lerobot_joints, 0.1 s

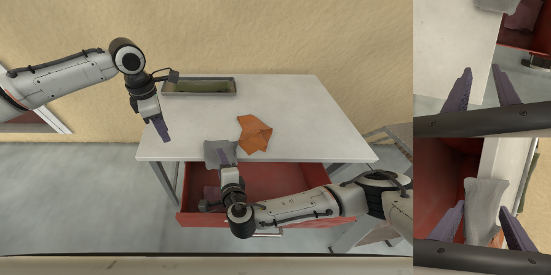R joints 48 28 -107 115 -24 -85 12, 451 -50 799, 88 12 -45, 45 6 89, 66. L joints 81 36 -81 94 86 -89 -13, 489 143 911, 0 -11 -99, -94 -34 4, 39. Torso joints 366. Base. Head 0 52. Camera 145 0 1328, 62 0 -79, 0 -100 0
{"right_j1.pos": 47.6, "right_j2.pos": 27.9, "right_j3.pos": -106.7, "right_j4.pos": 115.1, "right_j5.pos": -24.2, "right_j6.pos": -85.5, "right_j7.pos": 11.7, "right_grip.pos": 51, "left_j1.pos": 80.9, "left_j2.pos": 36.5, "left_j3.pos": -81.4, "left_j4.pos": 93.9, "left_j5.pos": 86.4, "left_j6.pos": -88.6, "left_j7.pos": -13.4, "left_grip.pos": 30, "t1.pos": 366.0, "forward.pos": 0.0, "left.pos": 0.0, "turn_left.pos": 0.0, "pan.pos": 0.1, "tilt.pos": 51.9}

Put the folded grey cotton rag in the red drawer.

{"right_j1.pos": 47.8, "right_j2.pos": 27.9, "right_j3.pos": -106.5, "right_j4.pos": 114.8, "right_j5.pos": -24.1, "right_j6.pos": -85.2, "right_j7.pos": 11.7, "right_grip.pos": 51, "left_j1.pos": 80.9, "left_j2.pos": 36.5, "left_j3.pos": -81.4, "left_j4.pos": 93.9, "left_j5.pos": 86.4, "left_j6.pos": -88.6, "left_j7.pos": -13.4, "left_grip.pos": 30, "t1.pos": 366.0, "forward.pos": -0.1, "left.pos": 0.0, "turn_left.pos": 0.0, "pan.pos": 0.1, "tilt.pos": 52.1}
